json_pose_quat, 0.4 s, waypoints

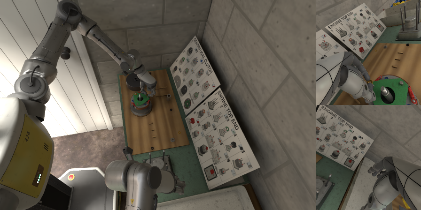R 553 -97 311, 0 0 -100, 100 0 0, 104, tips 9 -10 133, 25 112 135, 7 113 135, -11 113 131. L 521 454 125, -7 -13 -99, -87 50 -1, 0, tips 18 -39 122, 19 -63 124, 7 -47 74, -11 -45 66. Base. Camera 511 -262 1041, 6 57 -82, 100 -7 2
{"right": {"position": [0.553, -0.097, 0.311], "rotation": [0.000, 0.707, 0.707, -0.001], "gripper": 0.104, "thumb": [0.009, -0.010, 0.133], "index": [0.025, 0.112, 0.135], "middle": [0.007, 0.113, 0.135], "ring": [-0.011, 0.113, 0.131]}, "left": {"position": [0.521, 0.454, 0.125], "rotation": [0.062, 0.500, -0.863, 0.042], "gripper": 0.000, "thumb": [0.018, -0.039, 0.122], "index": [0.019, -0.063, 0.124], "middle": [0.007, -0.047, 0.074], "ring": [-0.011, -0.045, 0.066]}, "base": [0.000, 0.000, 0.000]}

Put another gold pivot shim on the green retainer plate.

{"right": {"position": [0.553, -0.096, 0.311]}, "left": {"position": [0.521, 0.454, 0.116], "rotation": [0.065, 0.497, -0.864, 0.046], "thumb": [0.018, -0.041, 0.121], "index": [0.019, -0.061, 0.123], "ring": [-0.011, -0.044, 0.066]}, "base": [0.000, 0.000, -0.001]}
